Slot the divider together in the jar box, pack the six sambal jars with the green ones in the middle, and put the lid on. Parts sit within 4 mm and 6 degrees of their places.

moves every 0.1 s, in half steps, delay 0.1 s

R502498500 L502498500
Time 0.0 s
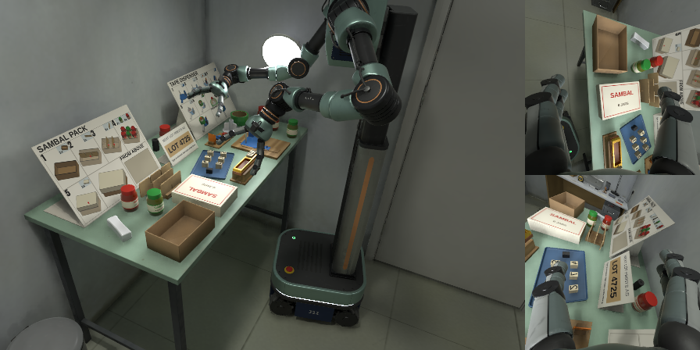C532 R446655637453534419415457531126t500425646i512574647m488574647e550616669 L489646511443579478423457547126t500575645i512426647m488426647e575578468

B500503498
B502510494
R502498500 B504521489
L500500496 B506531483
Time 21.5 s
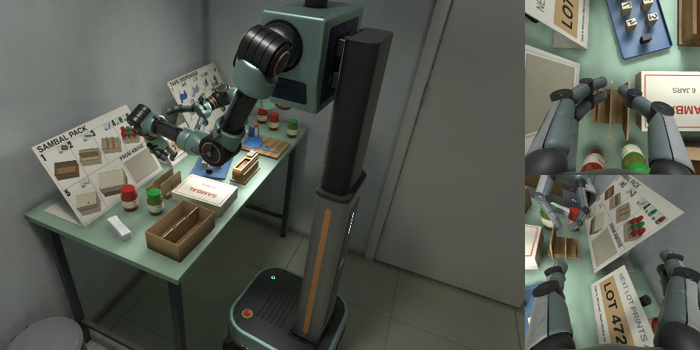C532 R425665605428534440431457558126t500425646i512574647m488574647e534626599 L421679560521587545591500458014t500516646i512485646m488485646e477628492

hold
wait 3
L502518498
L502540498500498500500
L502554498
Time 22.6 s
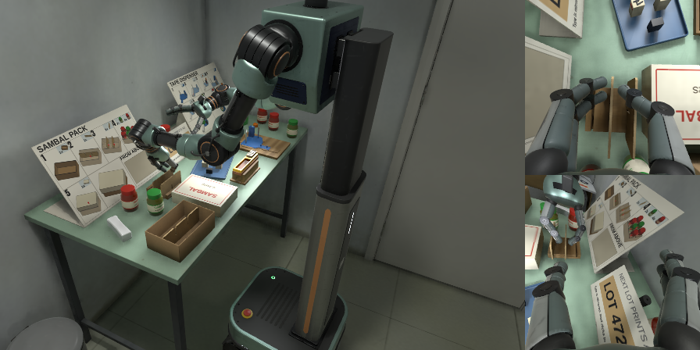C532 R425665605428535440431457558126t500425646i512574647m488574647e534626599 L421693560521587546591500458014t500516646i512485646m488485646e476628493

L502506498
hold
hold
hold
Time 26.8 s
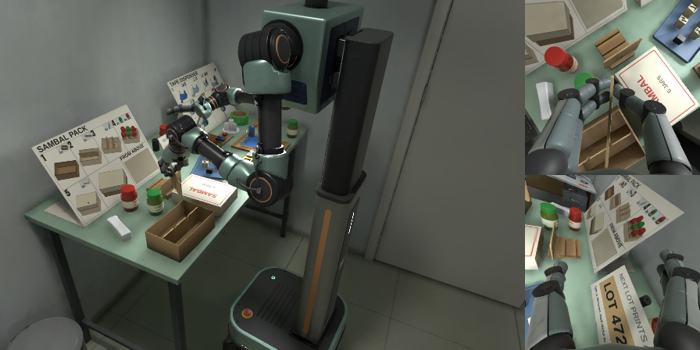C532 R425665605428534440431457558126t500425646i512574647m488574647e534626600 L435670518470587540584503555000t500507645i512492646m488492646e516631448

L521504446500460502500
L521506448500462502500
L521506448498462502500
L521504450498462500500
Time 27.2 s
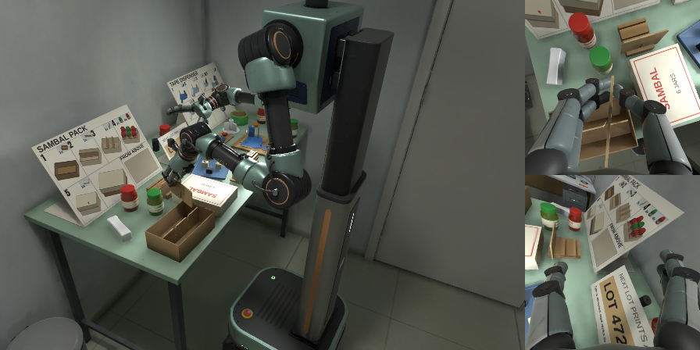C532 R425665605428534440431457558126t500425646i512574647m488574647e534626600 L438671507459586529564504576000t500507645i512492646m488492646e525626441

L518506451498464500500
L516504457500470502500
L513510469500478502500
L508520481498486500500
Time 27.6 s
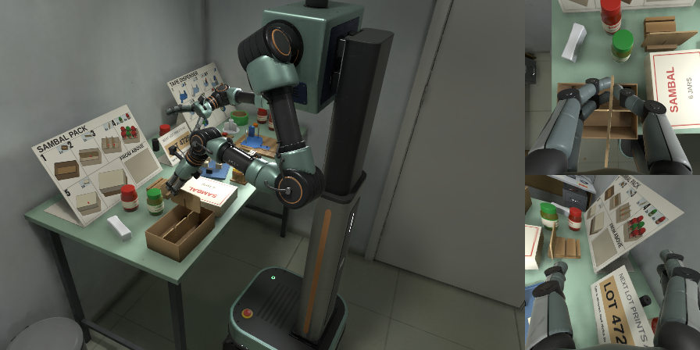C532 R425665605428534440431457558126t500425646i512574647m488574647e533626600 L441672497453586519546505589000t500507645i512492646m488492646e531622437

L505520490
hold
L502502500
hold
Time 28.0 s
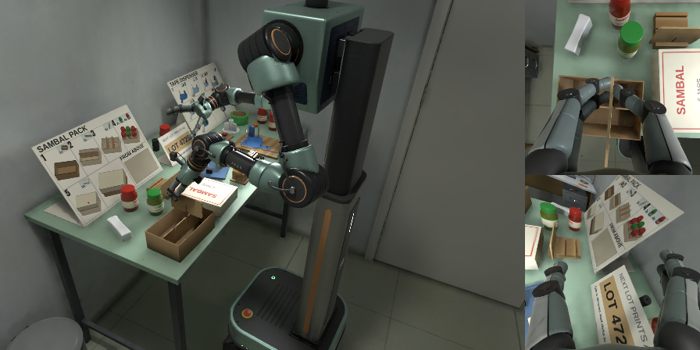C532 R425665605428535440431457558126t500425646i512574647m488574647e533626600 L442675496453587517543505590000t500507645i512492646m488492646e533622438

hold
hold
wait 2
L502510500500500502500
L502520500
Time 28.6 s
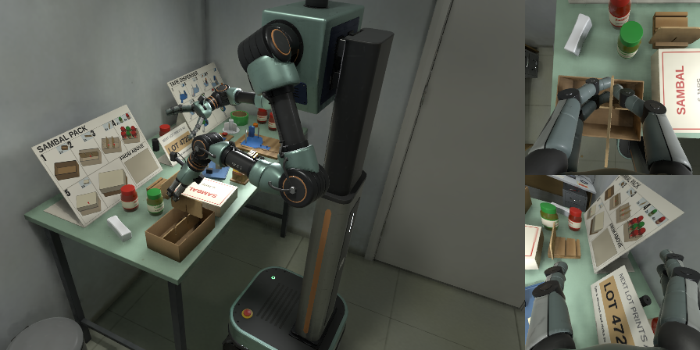C532 R425665605428535440431457558126t500425646i512574647m488574647e533626600 L442676496453586517543506590000t500507645i512492646m488492646e533622439

L504524500
L502528500
L502538500
L502548500
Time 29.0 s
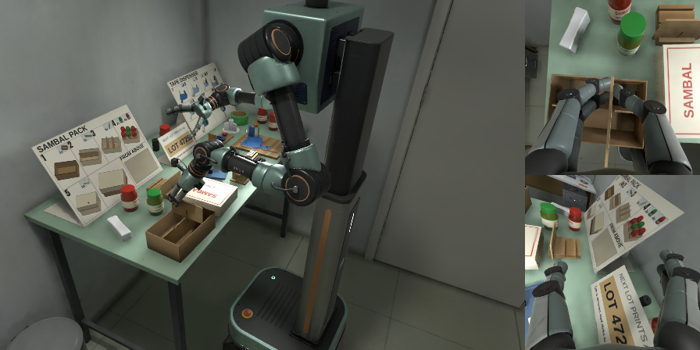C532 R426665605428535440431457558126t500425646i512574647m488574647e533626600 L442683497453586517543506590000t500507645i512492646m488492646e535623442

L502554500
L502554498
L502542498
L502526498
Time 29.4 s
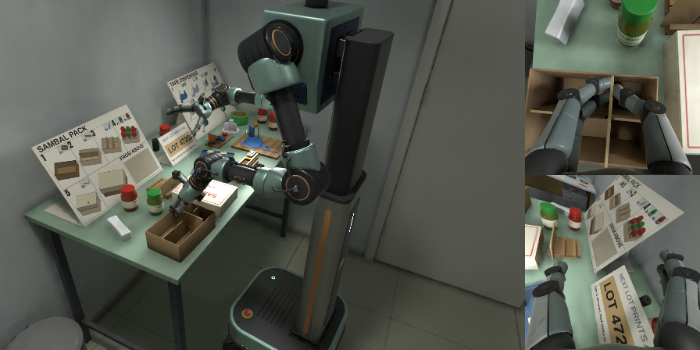C532 R425665605428535440431457558126t500425646i512574647m488574647e533626600 L442694497453586517543506590000t500507645i512492646m488492646e535624444

L502512500
hold
hold
hold
hold
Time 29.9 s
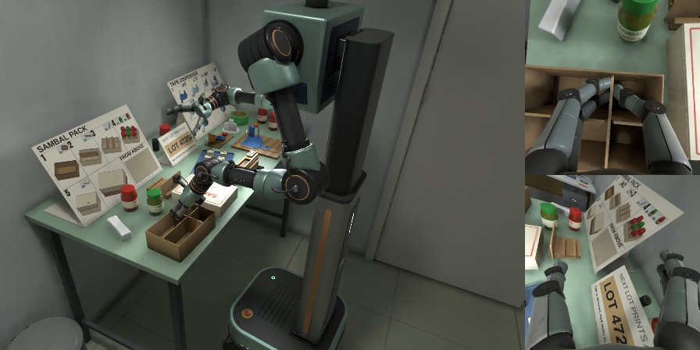C532 R425665605428535440431457558126t500425646i512574647m488574647e533626600 L442696497452586517543506590000t500507645i512492646m488492646e535624445

Lt500489495i500509496m500509496
Lt500501500i500501500m500501500
Lt500502500i500499500m500499500
Lt500503500i500497500m500497500
Lt500503500i500496500m500496500
Lt500507500i500493500m500493500
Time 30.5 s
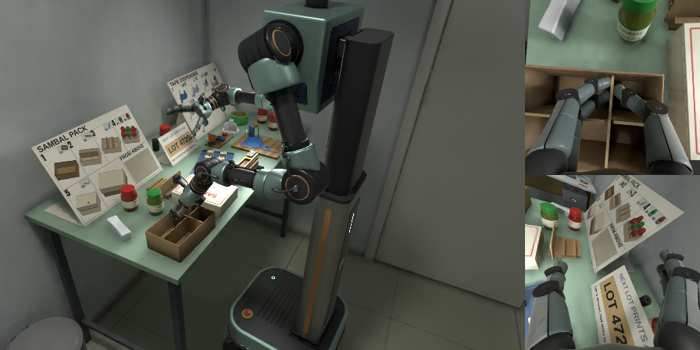C532 R425665605428535440431457558126t500425646i512574647m488574647e533626600 L442696497453586517543506590004t500510645i512489646m488489646e535624445

Li500495500m500495500
Li500497500m500497500
hold
hold
L500484498
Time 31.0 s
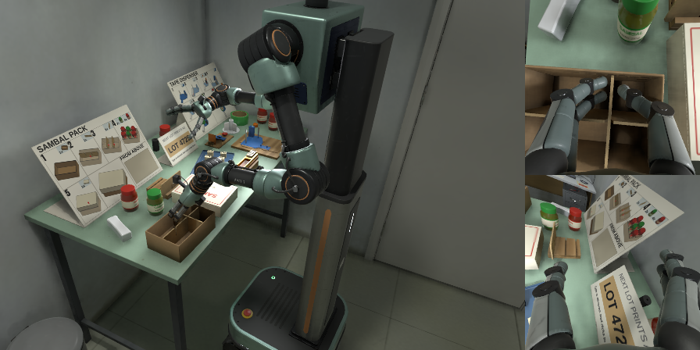C532 R425665605428535440431457558126t500425646i512574647m488574647e533626600 L442696497452586517543506590014t500516645i512485646m488485647e535624445

L500458498
L502430504500504500500
L499410514500510500500
L496416528502520500500
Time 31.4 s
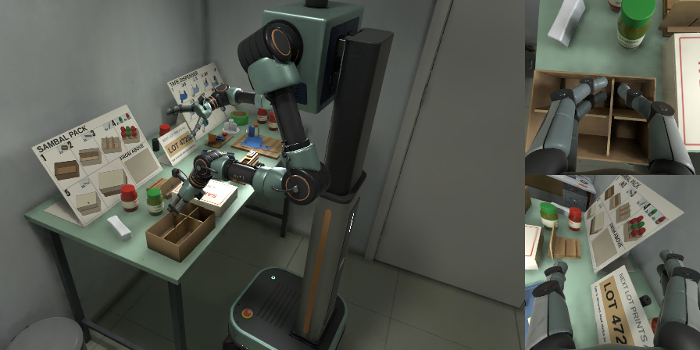C532 R425665605428535440431457558126t500425646i512574647m488574647e533626600 L442685497453586518545506589014t500516645i512485646m488485647e534623442

L490448539502530502500
L488472545504538502500
L488488549504540500500
L490496547504538500500
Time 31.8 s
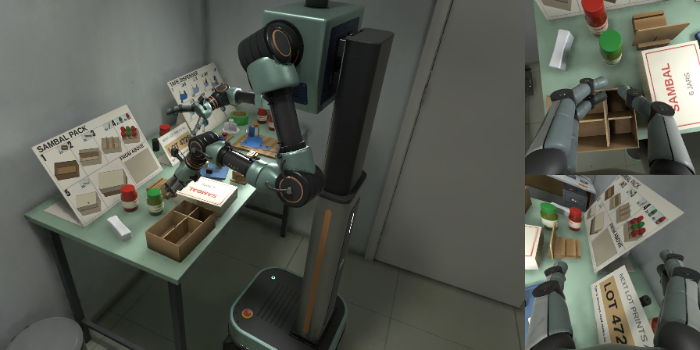C532 R425665605428535440431457558126t500425646i512574647m488574647e533626600 L440675506458585530565505576014t500516645i512485646m488485647e528625442

L490496549504538500500
L490496547504538500500
L490496547502538500500
L490498549502540500500
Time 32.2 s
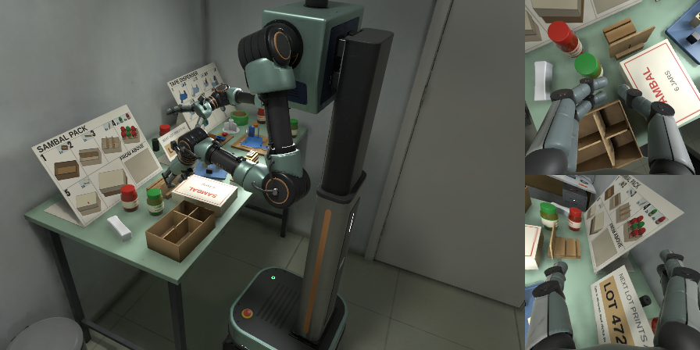C532 R425665605428535440431457558126t500425646i512574647m488574647e534626600 L437675517468584543583504555014t500516645i512485646m488485647e520629447

L487498551502540500500
L487500551502540500500
L490502549500538498500
L489502551500540498500
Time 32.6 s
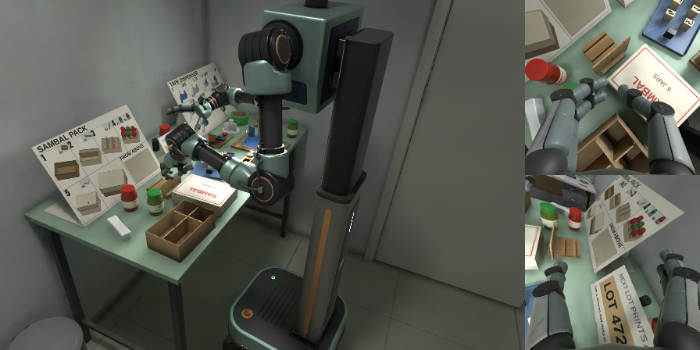C532 R425665605428535440431457558126t500425646i512574647m488574647e534626600 L435675528482584551596503529014t500516645i512485646m488485647e511633456

L487502551498540498500
L488502549498538500500
L490504549498538500500
L490506549498538498500
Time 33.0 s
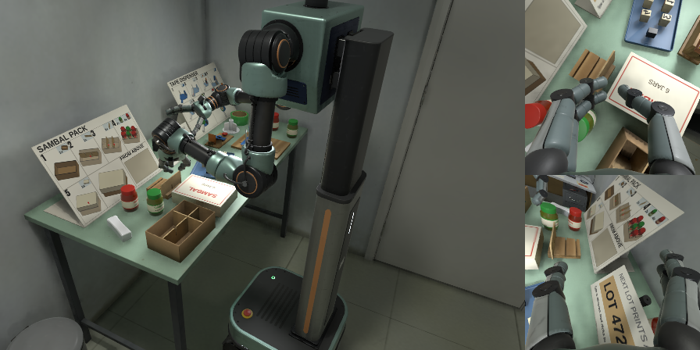C532 R425665605428535440431457558126t500425646i512574647m488574647e534626599 L433676539498585553600502500014t500516645i512485646m488485647e500635469

L488504549496538498500
L488504549496536500500
L490504547498534500500
L493504537498530498500
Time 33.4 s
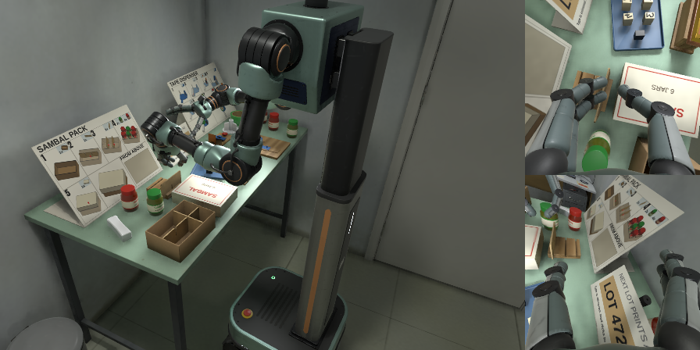C532 R425665605428535440431457558126t500425646i512574647m488574647e534626599 L430678550514586549596501472014t500516645i512485646m488485647e490633483

L494502528498522500500
L497500516498512500500
hold
L502498500500502500500
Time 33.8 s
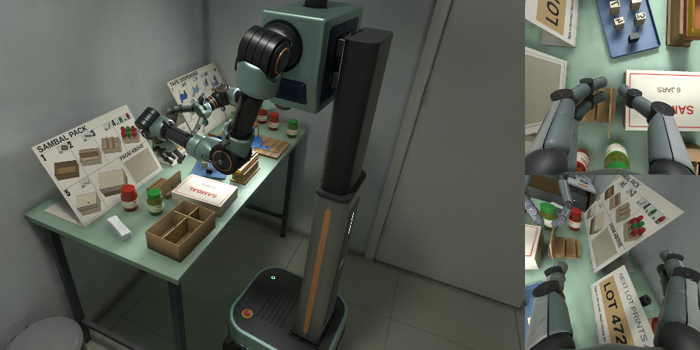C532 R425665605428535440431457558126t500425646i512574647m488574647e534626599 L429679556521586546591499459014t500516645i512485646m488485647e485632489

hold
L500498498
L500498498
hold
hold
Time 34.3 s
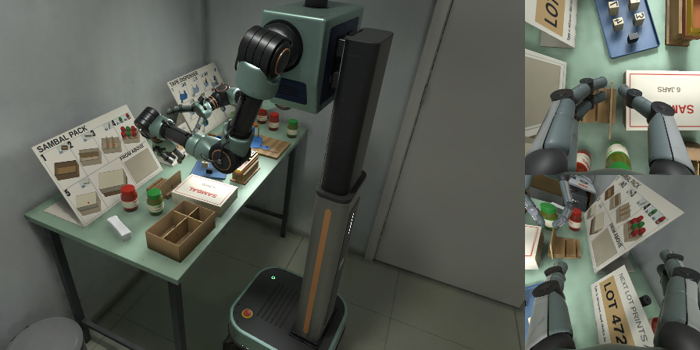C532 R425665605428534440431457558126t500425646i512574647m488574647e534626599 L429679556522586546591499458014t500516645i512485646m488485647e485631489

hold
L502520498
L502542498500500502500
L502556498
L502560500
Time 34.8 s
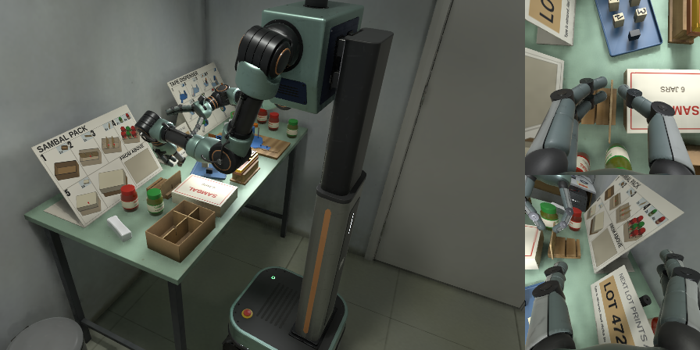C532 R425665605428535440431457558126t500425646i512574647m488574647e534626599 L429685556521586546591500458014t500516645i512485646m488485647e485632489

L500550498
L500532498
L502516498
L502504500
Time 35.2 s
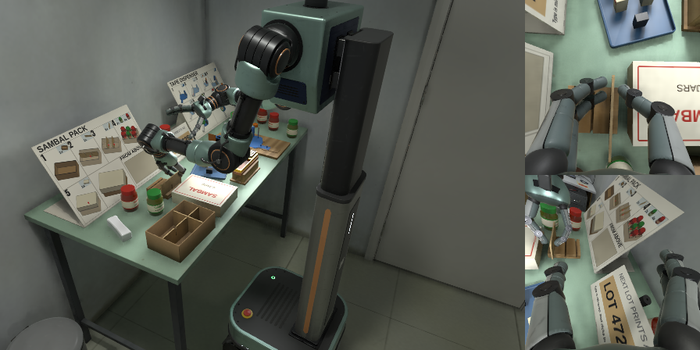C532 R425665605428535440431457558126t500425646i512574647m488574647e534626599 L429695556521586546591500458014t500516645i512485646m488485647e484631489

hold
hold
hold
Lt500495500i500504500m500505500
hold
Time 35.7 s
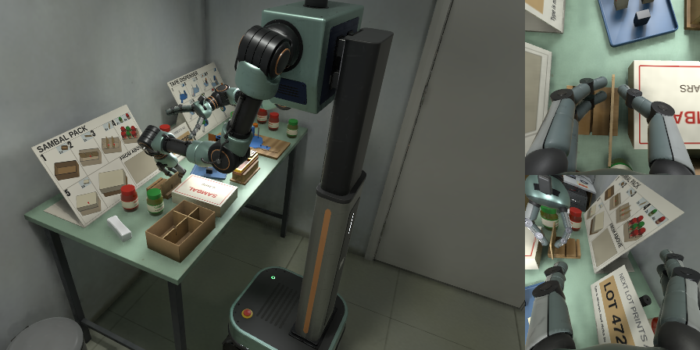C532 R425665605428534440431457558126t500425646i512574647m488574647e534626599 L429695556521587546591500458013t500516645i512485646m488485647e484631489

Lt500495500i500505500m500505500
Lt500495500i500505500m500505500
Lt500495500i500505500m500505500
Lt500495500i500505500m500505500
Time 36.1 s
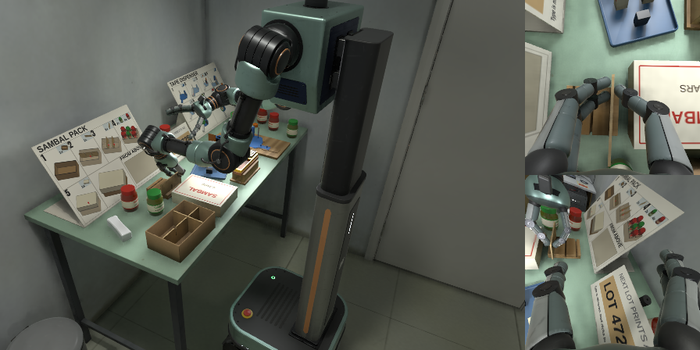C532 R425665605428534440431457558126t500425646i512574647m488574647e534626599 L429695556521587546591500458002t500510646i512491647m488491647e485631489

Lt500499500i500501500m500501500
Lt500491496i500506497m500507497
L502488498t500483490i500513493m500513493
L502466498t500477486i500517491m500518490
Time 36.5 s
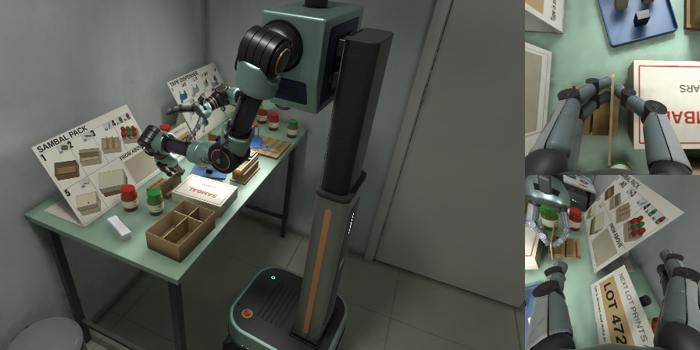C532 R425665605428534440431457558126t500425646i512574647m488574647e534626599 L429695556521587546591500458000t500508646i512492647m488492647e485631489

L502436498500498500500
L502412496i500517492
L503406484500492500500t500479488
L505416462500480500500
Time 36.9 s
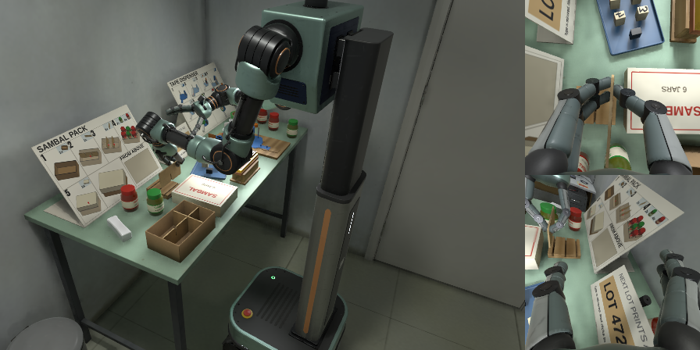C532 R425665605428534440431457558126t500425646i512574647m488574647e534626599 L429678554519587546592500461000t500507645i512492646m488493646e487632487

L507440444500468502500
L510468437500462502500
L510490435502462500500
L508496436502462500500
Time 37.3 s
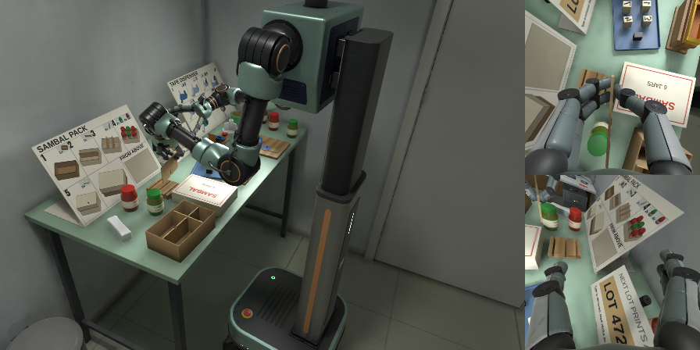C532 R426665605428534440431457558126t500425646i512574647m488574647e534626599 L430670542505587549599502486000t500507645i512492646m488493646e494635473

L508496436500462500500
L508494436500462500500
L510496437500462502500
L510498437500462502500
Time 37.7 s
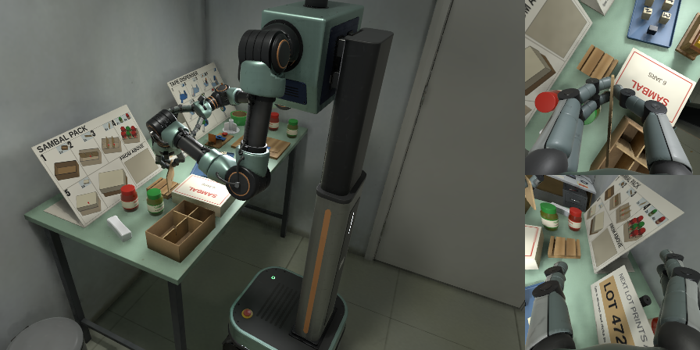C532 R425665605428534440431457558126t500425646i512574647m488574647e534626600 L431669528491587549599502514000t500507645i512492646m488493646e501633455

L510498435500460502500
L508498434500462502500
L508500436500462502500
L510502437500460500500
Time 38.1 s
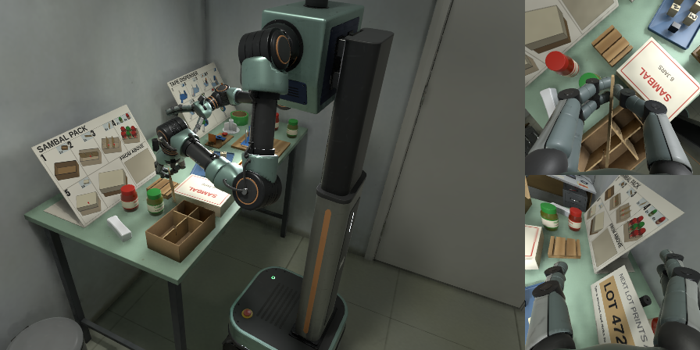C532 R426665605428534440431457558126t500425646i512574647m488574647e534626600 L432669516478587545592503539000t500507645i512492646m488493646e505629441

L510504437500460500500
L509504441500462502500
L509504439498462502500
L507506438498462502500
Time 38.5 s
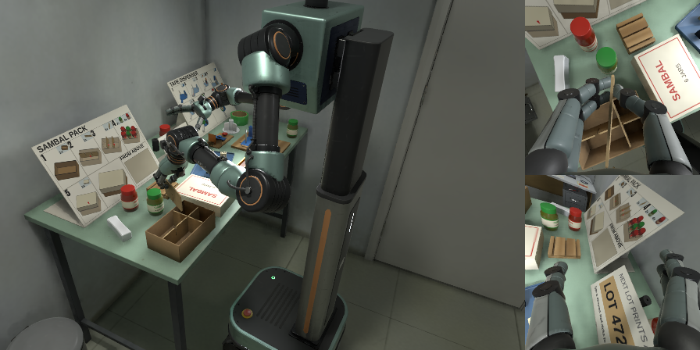C532 R425665605428534440431457558126t500425646i512574647m488574647e534626600 L434670501464587535575504566000t500507645i512492646m488493646e508617422

L507506438498462502500
L507506440500462502500
L507506444500464502500
L506506450500468500500
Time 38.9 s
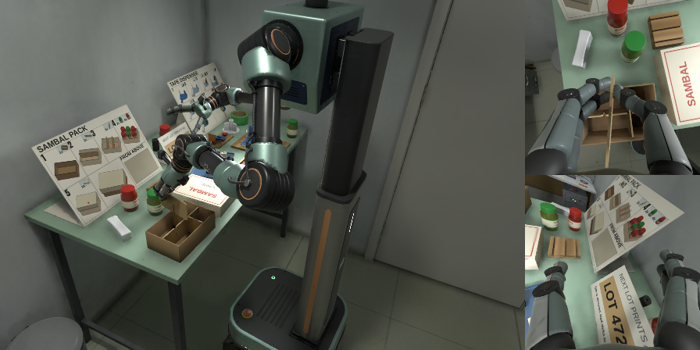C532 R425665605428535440431457558126t500425646i512574647m488574647e533626600 L434672488455586523554505584000t500507645i512492646m488493646e508607412

L507510464498478500500
L506520478498486500500
L503520490
L502508498500498502500
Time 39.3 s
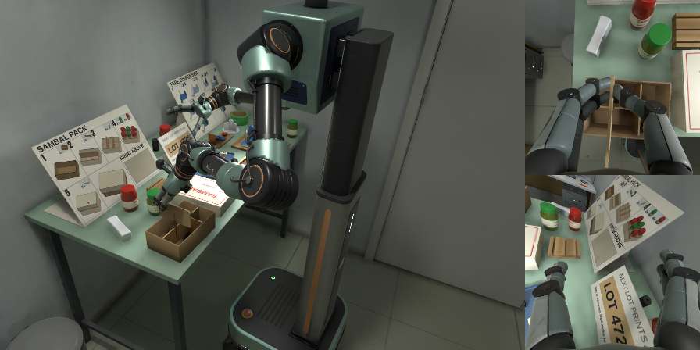C532 R425665605428535440431457558126t500425646i512574647m488574647e533626600 L435675482453587518544505590000t500507645i512492646m488493646e510606411

L502500500
hold
hold
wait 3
L502504500498500502500
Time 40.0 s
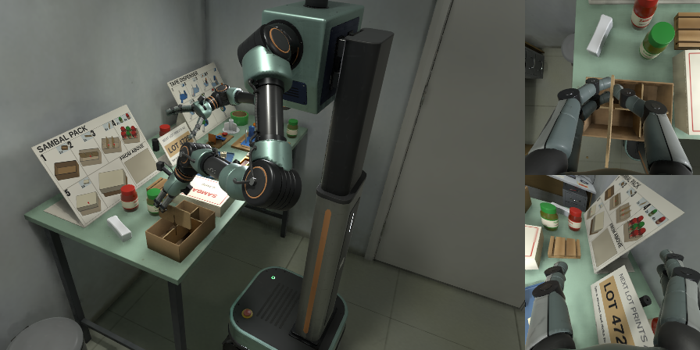C532 R425665605428535440431457558126t500425646i512574647m488574647e533626600 L435676482453586517543506590000t500507645i512492646m488493646e511606412

L500510502494502501500
L500516502
L502520502498500502500
L502524500
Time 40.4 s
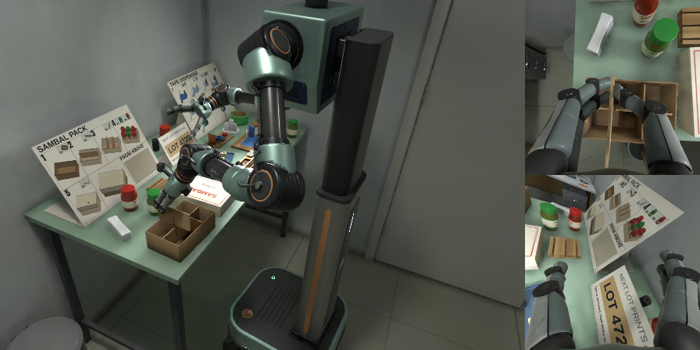C532 R425665605428535440431457558126t500425646i512574647m488574647e533626600 L434679482452586515544509589000t500507645i512492646m488493646e516611417

L502528500
L502538498
L502546500
L504550500
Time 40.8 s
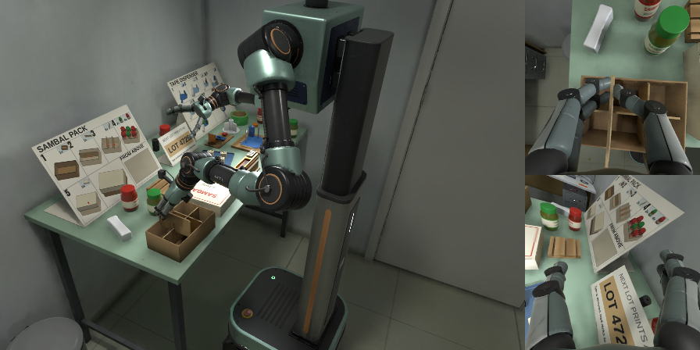C532 R425665605428535440431457558126t500425646i512574647m488574647e533626600 L434686482452586515544509589000t500507645i512492646m488493646e520616423

L504546500
L502534500
L502520500
L502510498
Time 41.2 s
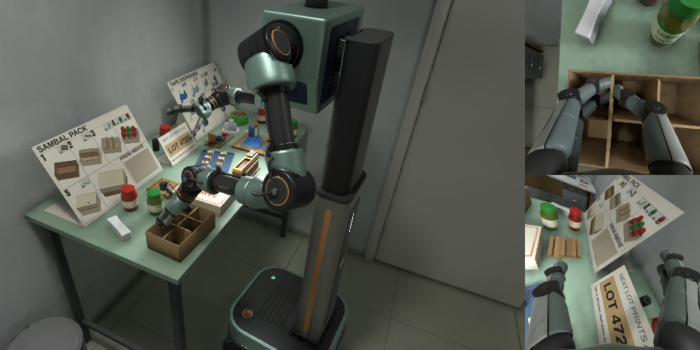C532 R425665605428535440431457558126t500425646i512574647m488574647e533626600 L435695482452586515544509589000t500507645i512492646m488493646e523619428

hold
hold
hold
hold
Lt500489495i500509496m500509496
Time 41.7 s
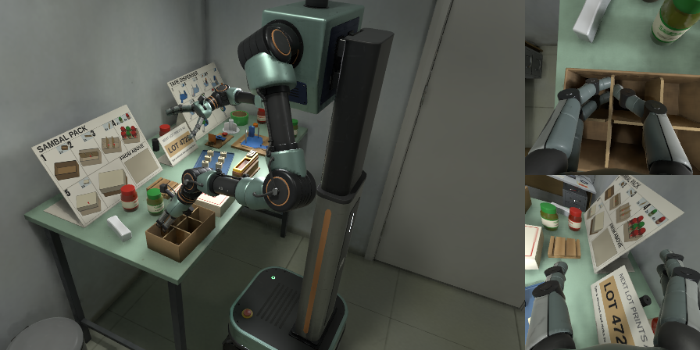C532 R425665605428535440431457558126t500425646i512574647m488574647e533626600 L435696482452586515544509589000t500507645i512492646m488492646e523619428

Lt500501500i500501500m500501500
Lt500502500i500499500m500499500
Lt500503500i500497500m500497500
L500500500t500503500i500496500m500496500
Lt500508500i500491500m500492500
Lt500516500i500484500m500484500
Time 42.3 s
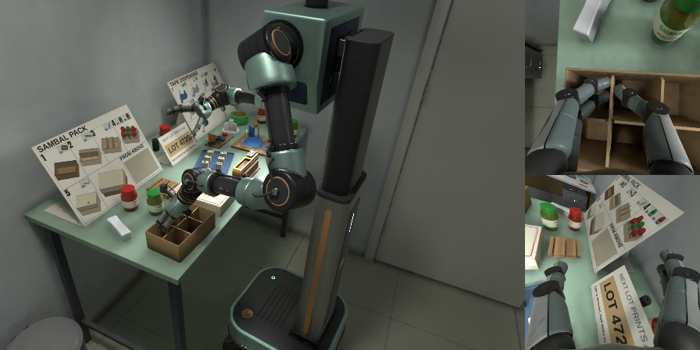C532 R425665605428535440431457558126t500425646i512574647m488574647e533626600 L435696482452586515544509589005t500511645i512489646m488489646e523619428

Lt500523500i500479500m500479500
Lt500521500i500480500m500479500
Li500486500
hold
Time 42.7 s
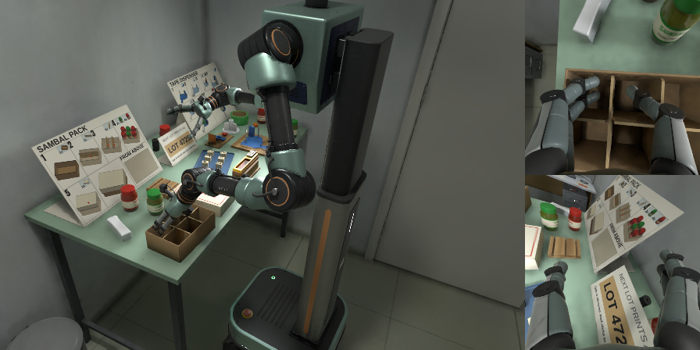C532 R425665605428535440431457558126t500425646i512574647m488574647e533626600 L435696482452586515544509589048t500534645i512468647m488468647e523619428

hold
Lt500501500
hold
L502484500
L502458500
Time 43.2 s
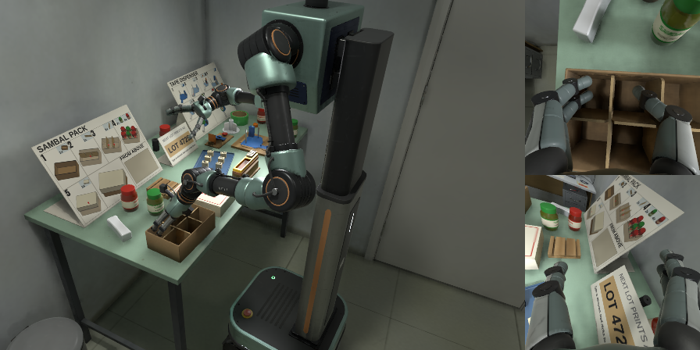C532 R425665605428535440431457558126t500425646i512574647m488574647e533626600 L435696482452586515544509589057t500538645i512463647m488464646e523619428

L495430506
L484412517
L465416535504500500500
L441440557506500503500
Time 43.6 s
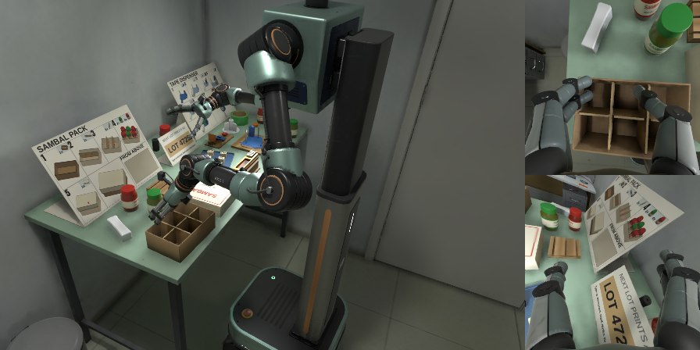C532 R426665605428535440431457558126t500425646i512574647m488574647e533626600 L432681485451586515544509589057t500538645i512463646m488464646e515616422

L426468570506498503500
L419486577506498501500
L421498577504500496500
L421502577503500494500
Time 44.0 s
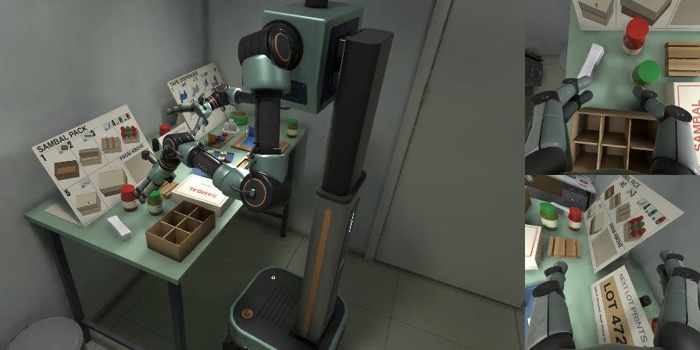C532 R425665605428535440431457558126t500425646i512574647m488574647e534626600 L416675500451585519543505590057t500538645i512463646m488464646e505630443

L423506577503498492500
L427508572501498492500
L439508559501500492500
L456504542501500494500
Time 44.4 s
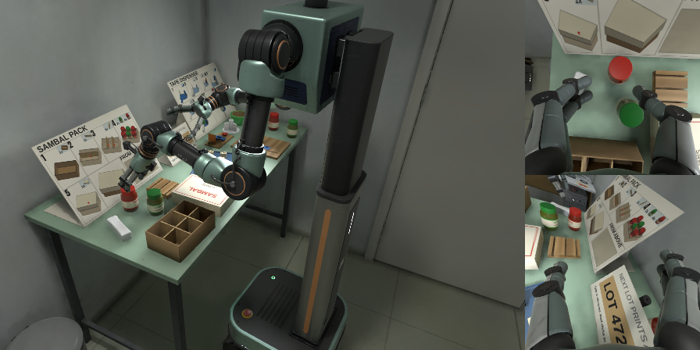C532 R425665605428535440431457558126t500425646i512574647m488574647e534626599 L399677516456588519542501591057t500538645i512463647m488464646e491634466

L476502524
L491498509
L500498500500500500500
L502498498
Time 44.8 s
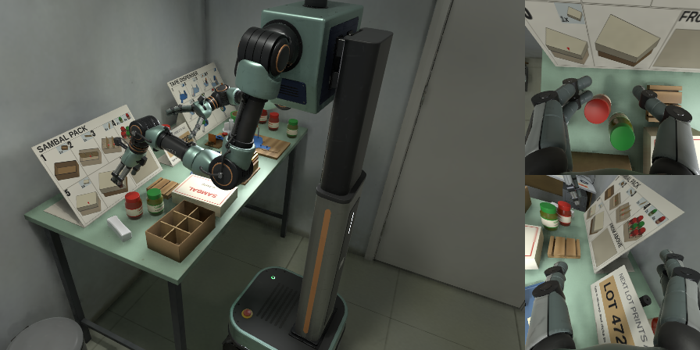C532 R425665605428535440431457558126t500425646i512574647m488574647e534626599 L394678521458589519542500591057t500538645i512463647m488464646e487633470

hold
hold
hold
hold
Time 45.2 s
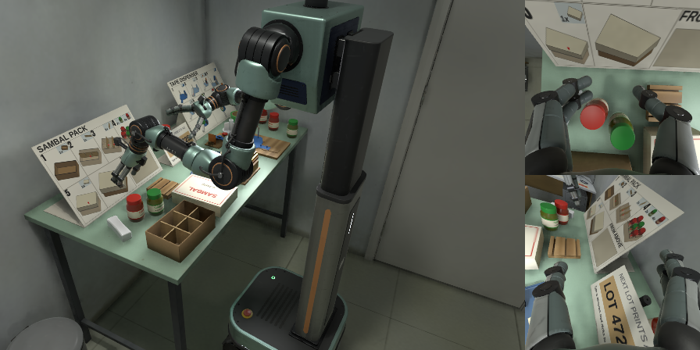C532 R425665605428535440431457558126t500425646i512574647m488574647e534626599 L394678521459589519542500591057t500538645i512463647m488464646e487633470

hold
L516498477
L530500456
L542504439502498500500
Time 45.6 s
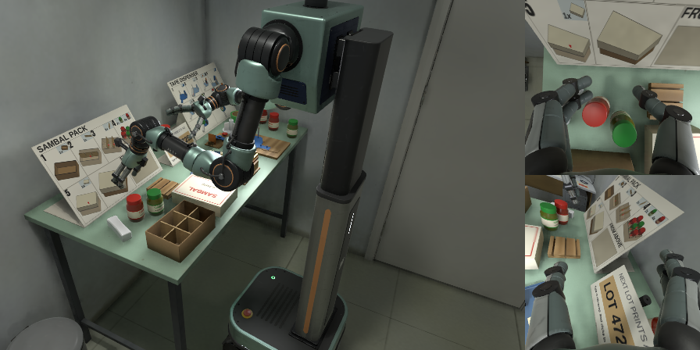C532 R425665606428534440431457558126t500425646i512574647m488574647e534626599 L397678517458589519542500591057t500538645i512463647m488464646e490633465

L544510436
L530530456
L514550483
L502552498
